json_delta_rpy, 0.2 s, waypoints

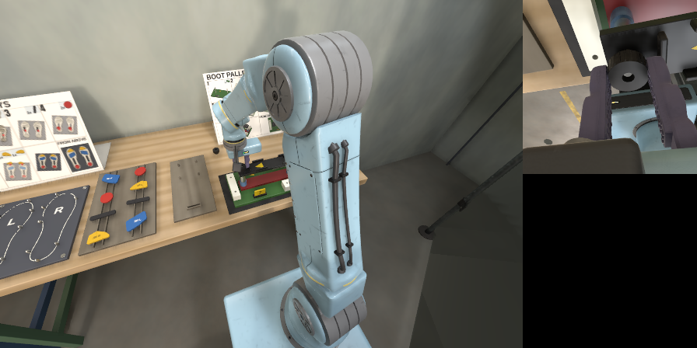R 490 72 982, 0 0 -100, 1 -100 0, 25. Camera 15 158 1448, 65 -23 -73, -34 -94 0

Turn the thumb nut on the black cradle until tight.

{"arm": {"position": {"x": 5.6, "y": -2.1, "z": 0.0}, "rotation": {"roll": 0.0, "pitch": 0.0, "yaw": -27.3}, "grip": 0.00}}
